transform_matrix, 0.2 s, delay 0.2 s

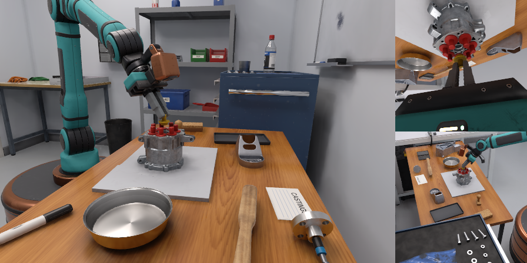R 638 -418 157, 55 -24 -80, 41 91 0, 11. Camera 834 -1044 287, -15 95 -27, 99 16 1
matrix: -0.731 0.407 0.548 0.638 0.326 0.914 -0.242 -0.418 -0.599 0.002 -0.801 0.157; gripper: 0.011

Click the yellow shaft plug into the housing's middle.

matrix: -0.731 0.406 0.548 0.637 0.327 0.914 -0.242 -0.416 -0.599 0.002 -0.801 0.139; gripper: 0.000
